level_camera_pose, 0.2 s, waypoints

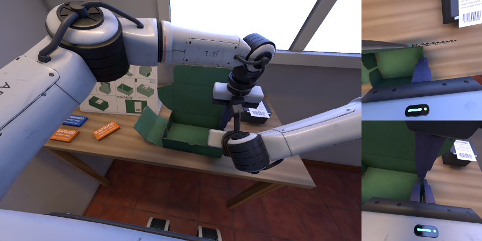R 167 397 295, 15 71 69, 98 0 -21, 9. L 164 350 308, 2 100 8, 98 0 -18, 0. Base. Head 8 47. Camera 1245, 0 73 68, 100 0 0
R542599324515571569598500479009 L541587327502600508598500482000 B500500500 E500500

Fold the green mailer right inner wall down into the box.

R542600324515571569598500479008 L541591327502600509598500480000
